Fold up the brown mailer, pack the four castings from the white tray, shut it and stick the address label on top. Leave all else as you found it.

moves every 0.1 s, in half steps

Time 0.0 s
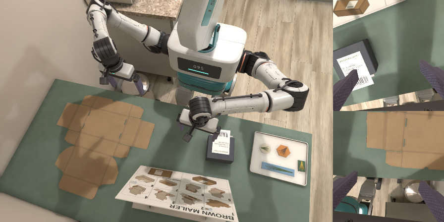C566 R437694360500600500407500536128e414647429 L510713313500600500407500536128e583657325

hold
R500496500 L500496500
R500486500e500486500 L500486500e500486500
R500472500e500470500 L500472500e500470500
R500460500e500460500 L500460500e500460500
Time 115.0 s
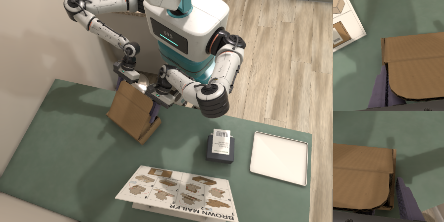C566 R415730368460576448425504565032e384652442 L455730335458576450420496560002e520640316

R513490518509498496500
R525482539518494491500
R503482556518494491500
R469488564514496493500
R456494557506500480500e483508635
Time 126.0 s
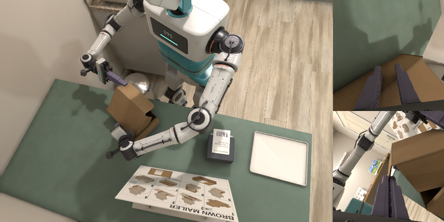C566 R426715378581503442482596479002e401718486 L413742333457567561453426548028e512680315

R498476501530502466500
R498490501513500485500
hold
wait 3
L501500497
hold
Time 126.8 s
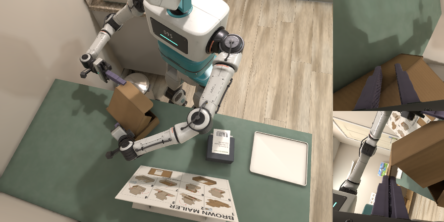C566 R426712378581500442492599489002e400716487 L413742333457567561453426548028e512681315

hold
R500500500499502498534
hold
hold
hold
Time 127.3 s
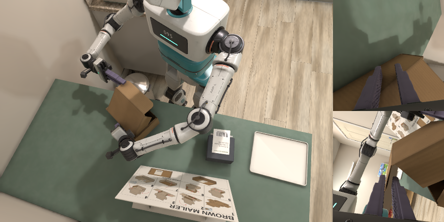C566 R426713378581500441492599489025e400717487 L413742333457567561453426548028e512681315

hold
hold
hold
R488500508
R470500521
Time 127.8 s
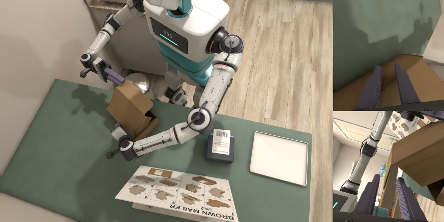C566 R424712379581499441493599489036e400716487 L413742333457567561453426548028e512681315

R460500528
R461500530
R472500520
R488500508
hold
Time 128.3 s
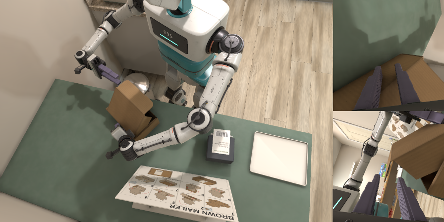C566 R417712385581499441493599489036e399714490 L413742333457567561453426548028e512681315

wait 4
R502500499
hold
hold
R500498500500496504540
R496480502500484527540
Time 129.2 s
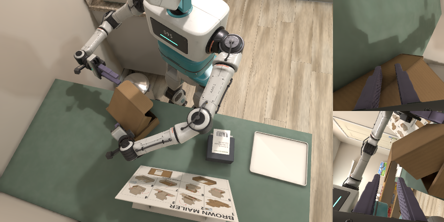C566 R417712385583502444489599488036e399714489 L413742333457567561453426548028e512681315

R492460502500472547540
R489450501501468557540
R487448500499466563540
R487450500500464564534
R488452494501462562500e459414411
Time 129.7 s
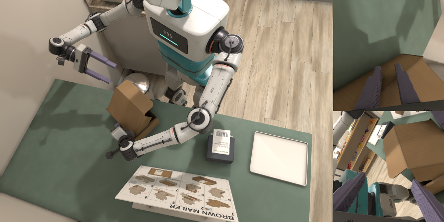C566 R414698385581551471443578476107e385699469 L413742333457567561453426548028e512681315

R496462478499464563500e466396414
R506472462499464563500e479392415
R522488440498464561500e495396402
R533500422498466561500e511396399
R538508413498466561500e530394392
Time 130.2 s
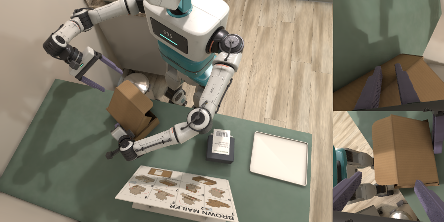C566 R419694369544590495420536452110e382670443 L413742333457567561453426548028e512680315

R541508409497466559500e547394395
R538510408496468557500e565404395
R537514416497470555500e575432402
R531538445498478537500
R523560478497488517500
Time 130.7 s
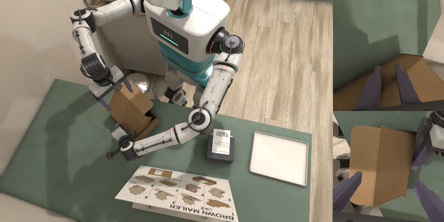C566 R428701350500600501428501431110e397650417 L413742333457567561453426548028e512681315

R516562501
R517550512
R519544515
R518544514
R511546508
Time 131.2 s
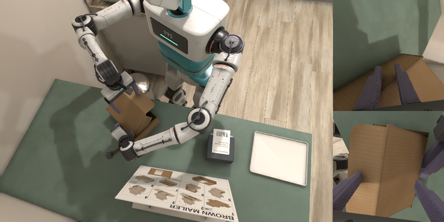C566 R432715353500600500428500430110e395657418 L413742333457567561453426548028e512681315

R504548503e497518499
R493548495
R485546487
R482544482
R483544484
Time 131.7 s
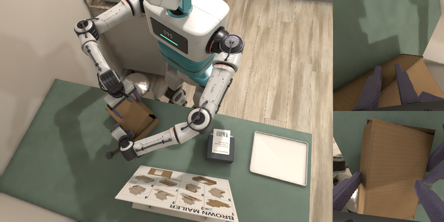C566 R430727351501600501428501430111e395663417 L413742333456567560453426548028e512681315

R493546495
R504544503
R509538509
R512526512
R514508515
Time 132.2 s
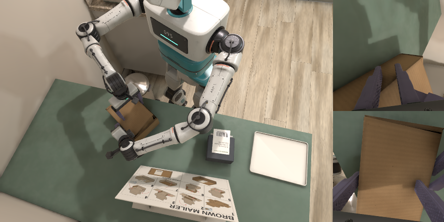C566 R432735352498600498428497430111e394668418 L413742333457567561453426548028e512680315

R515486517
R509464509e503478496
R504454503
R503470501502500499500
R500490500
